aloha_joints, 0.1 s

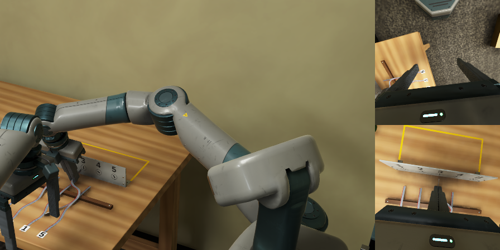R joints 104 29 -122 59 93 -83 -67, 780 -412 27, 3 -37 -93, -100 -9 0, 0. L joints 100 1 -86 72 98 -97 72, 630 -95 123, 0 0 -100, 0 100 0, 128. Torso joints 552. Camera -53 525 879, 39 -79 -47, -88 -46 5
[1.741, 0.016, -1.506, 1.265, 1.711, -1.685, 1.263, 1.00, 1.811, 0.499, -2.128, 1.027, 1.622, -1.452, -1.175, 0.00, 0.552]

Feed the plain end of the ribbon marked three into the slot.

[1.741, 0.016, -1.506, 1.265, 1.711, -1.685, 1.263, 1.00, 1.810, 0.525, -2.108, 1.017, 1.639, -1.442, -1.216, 0.00, 0.552]
